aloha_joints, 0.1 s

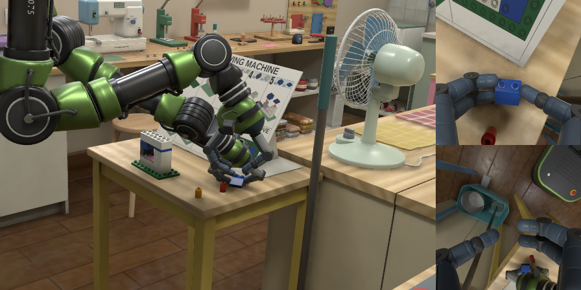R joints 16 -12 123 156 79 36, 400 -359 907, -1 1 -100, -59 81 1, 22, tips 0 -20 130, 12 19 130, -12 19 130. L joints -49 29 42 139 28 1, 580 -180 790, 54 29 -79, 46 -89 -2, 26, tips 0 22 129, 12 -21 131, -12 -22 130. Torso joints 678. Base. Camera -342 -1149 1323, 62 72 -32, 77 -64 6
[-0.861, 0.513, 0.739, 2.430, 0.492, 0.020, 0.21, 0.000, 0.022, 0.129, 0.012, -0.021, 0.131, -0.012, -0.022, 0.130, 0.283, -0.218, 2.151, 2.731, 1.373, 0.625, 0.17, 0.000, -0.020, 0.130, 0.012, 0.019, 0.130, -0.012, 0.019, 0.130, 0.678, 0.000, 0.000, 0.000]

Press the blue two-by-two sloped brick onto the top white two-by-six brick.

[-0.857, 0.504, 0.760, 2.428, 0.507, 0.021, 0.08, 0.000, 0.007, 0.120, 0.012, -0.010, 0.126, -0.012, -0.010, 0.126, 0.283, -0.218, 2.151, 2.731, 1.373, 0.625, 0.17, 0.000, -0.020, 0.130, 0.012, 0.019, 0.131, -0.012, 0.019, 0.131, 0.678, 0.000, 0.000, 0.000]
